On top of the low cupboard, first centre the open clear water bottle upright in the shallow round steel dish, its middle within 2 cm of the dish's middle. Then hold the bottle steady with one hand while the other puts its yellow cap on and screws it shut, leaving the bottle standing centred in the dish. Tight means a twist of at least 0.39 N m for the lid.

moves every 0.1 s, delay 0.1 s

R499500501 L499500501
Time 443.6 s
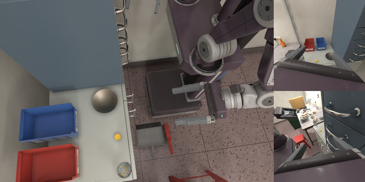C569 R508657398484554418402498518110e566580444 L535656294406534495504525597110e585582334

L499502499501500500500
L497506495502499499500
L495513488504498498500
L493522481506496496500
L490530474508495495500
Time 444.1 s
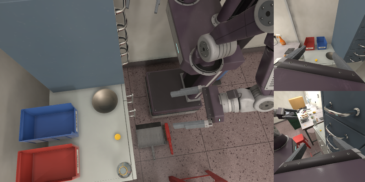C569 R508657398484554418402498518110e566580444 L533660291407536495503520598110e585583330

L488536468509493494500
L486539465508492493500
L485539465506492493497
L485538465505492493500
L484537465504492494496
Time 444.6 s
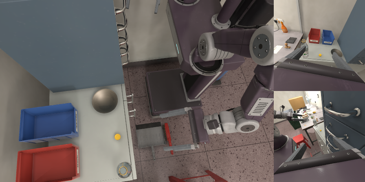C569 R508657398484554418402497518110e566580444 L526680273412547491493506600110e583592313

L483537465503492495500
L481536464502491496500
L479535465501491497500
L477534466501491497500
L476531471501491498500
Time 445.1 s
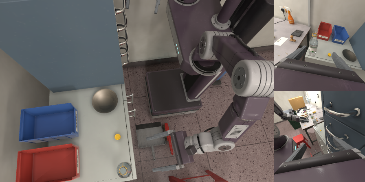C569 R507657398484554418402497518110e566580444 L516699255417553483480501598106e575605297

R500500501 L475526477501492500500
L479519485500494501500
L485511492
L492505497
L497501500500499500500
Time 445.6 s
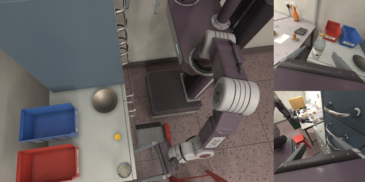C569 R507657398484554418402498518110e566580444 L505710245419554476472500596106e566617290

L500499501500499500500
hold
hold
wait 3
L500498501
hold
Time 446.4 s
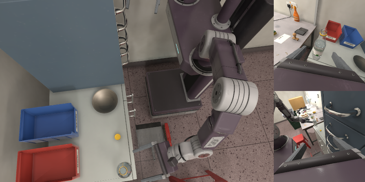C569 R507657398484554418402498518110e566580444 L505711245419554475471500596106e565617290

hold
L499499501
L496501500
L491505499
L483510496
L477515494500500500489
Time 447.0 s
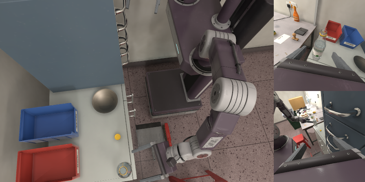C569 R508657398484554418402498518110e566580444 L503711245419554475471500596106e564618290

L472518492
L471519492499500500480
L473517492
L476515494500499500496
L482511495500499500500
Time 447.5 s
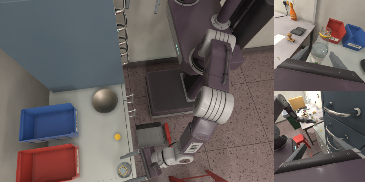C569 R507657398484554418402498518110e566580444 L489721241419554476472500596086e555629288

L489507497
L496503499
hold
hold
L500498501500500500472
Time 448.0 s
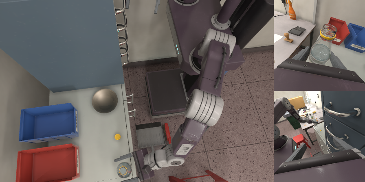C569 R507657398484554418402498518110e566580444 L484725239419554476471500596082e551634287

hold
hold
hold
L500500501
hold
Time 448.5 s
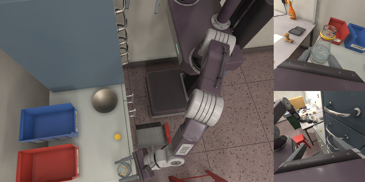C569 R507657398484554418402498518110e566580444 L484724239419554476471500596061e551634287

hold
L500500501499500500504
hold
hold
hold
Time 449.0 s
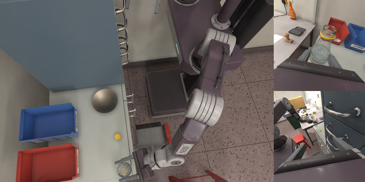C569 R507657398484554418402498518110e566580444 L484724239419554475471500596061e551634287

hold
hold
L500494501
L499488503
L496479509500504500500
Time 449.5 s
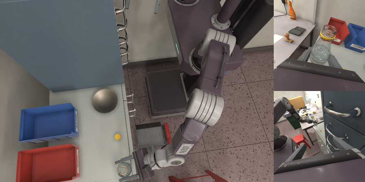C569 R507657398484554418402498518110e566580444 L484724239419554475471500596061e551633287

L494475518500509500500
L492475528500514500500
L489479536500518500500
L486484545500519500500
L484488552500519501500
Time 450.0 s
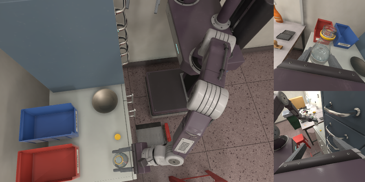C569 R507657398484554418402498518110e566580444 L479713252416555493492500600061e551625291

L482491556500519501500
L482493558500519500500
L483495559500518500500
L483496559500517500500
L483498558500516500500
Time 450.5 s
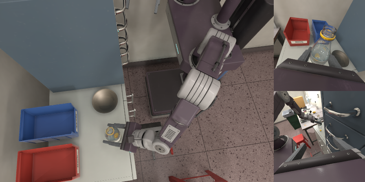C569 R507657398484554418402498518110e566580444 L470711281418554520524500597061e545620296

L483499558500515500500
L484500558500516501500
L484502558501516501500
L485504557501517500500
L485506555500518500500
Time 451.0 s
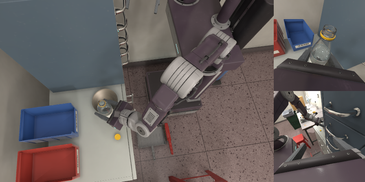C569 R507657398484554418402498518110e566580444 L461712311427554542550500586061e534620304

L488509547500516500500
L491511537500512500500
L495510523500507500500
L498509512
L501505504
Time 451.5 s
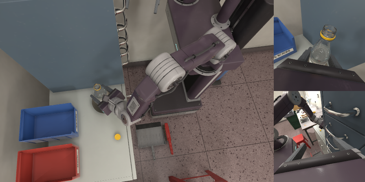C569 R507657398484554418402498518110e566580444 L455718330438554557568499574061e524626311

L501501501
hold
hold
hold
L501502501
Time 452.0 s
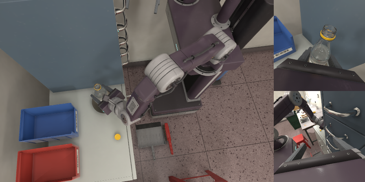C569 R507657398484554418402498518110e566580444 L455719331438554557568499574061e523627311

L501507501
L502509501
L502509501500500501533
L501505501
hold
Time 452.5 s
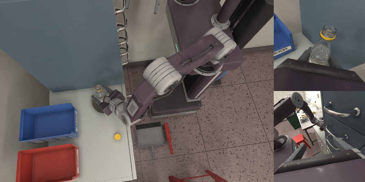C569 R507657398484554418402498518110e566580444 L455723331438553557568500574062e522631311

hold
hold
hold
R504498499500499499500 L505496497
R509497498501497497496 L509492493
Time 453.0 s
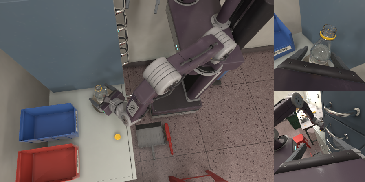C569 R507657398484554418402498518110e566580444 L455724331438554557568500574094e522631311

R516495494503494494500 L516486487
R521493488505493491490 L523480480499500499500
R522491474506494489500 L529476472498502499500
R520490462506497488496 L530477466496504499500
R514493452504501490500 L521488458491504496500
